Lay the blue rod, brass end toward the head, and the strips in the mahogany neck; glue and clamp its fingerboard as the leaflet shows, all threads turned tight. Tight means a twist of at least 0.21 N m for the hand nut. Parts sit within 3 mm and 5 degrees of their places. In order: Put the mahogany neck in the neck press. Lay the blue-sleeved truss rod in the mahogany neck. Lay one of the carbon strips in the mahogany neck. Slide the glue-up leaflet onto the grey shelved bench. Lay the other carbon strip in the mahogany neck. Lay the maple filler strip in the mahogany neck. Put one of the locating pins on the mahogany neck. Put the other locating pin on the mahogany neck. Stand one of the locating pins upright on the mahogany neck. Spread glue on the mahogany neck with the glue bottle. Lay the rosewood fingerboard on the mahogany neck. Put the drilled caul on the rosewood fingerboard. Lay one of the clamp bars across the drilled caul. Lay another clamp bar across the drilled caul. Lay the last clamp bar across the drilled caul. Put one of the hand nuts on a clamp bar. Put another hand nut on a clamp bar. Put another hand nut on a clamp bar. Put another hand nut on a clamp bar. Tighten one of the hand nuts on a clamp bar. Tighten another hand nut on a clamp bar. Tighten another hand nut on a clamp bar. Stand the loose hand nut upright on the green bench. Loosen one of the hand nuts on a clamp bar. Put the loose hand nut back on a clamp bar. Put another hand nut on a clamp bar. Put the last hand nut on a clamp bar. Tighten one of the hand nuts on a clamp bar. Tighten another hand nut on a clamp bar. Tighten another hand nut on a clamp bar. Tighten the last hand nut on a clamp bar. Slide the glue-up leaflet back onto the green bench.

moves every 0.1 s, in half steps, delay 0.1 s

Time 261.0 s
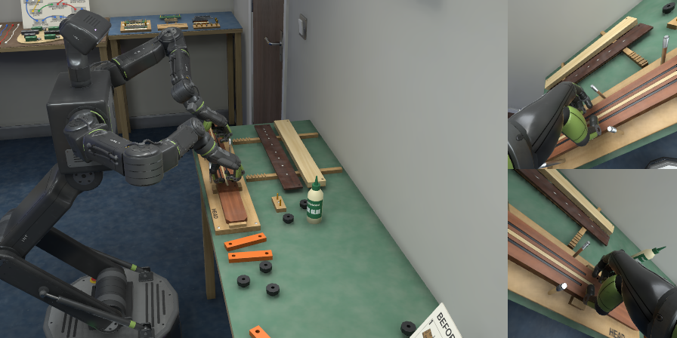C529 R479720618500600498598500521007t518531607i518562608m506543574r490540565l478540559e432661540 L466716678501600493402500480007t517469606i518438608m506456574r490460566l478461560e423645749

R499470502
R499464502
R499466502e496478500
R497478501e497486501
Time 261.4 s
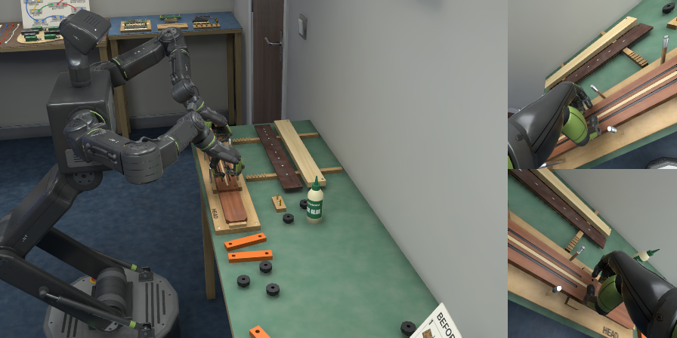C529 R479714618500600498598500521007t518531607i518562608m506543574r490540566l478540559e432659540 L466716678501600493402500480007t517469606i518438608m506456574r490460566l478461560e423645749

hold
hold
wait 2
Rt500497504i499505506
Rt500487513i497517515
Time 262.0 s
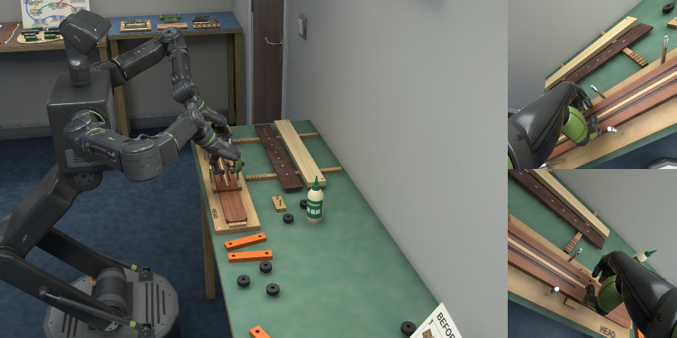C529 R479712618500600498598500521007t518531607i518562608m506543574r490540566l478540559e431657540 L467716678501600493402500480007t517469606i518438608m506456574r490460566l478461560e423645749

Rt501470517i497533516
Rt498463512i499535508
Rt499474504
Rt497487499i500510498
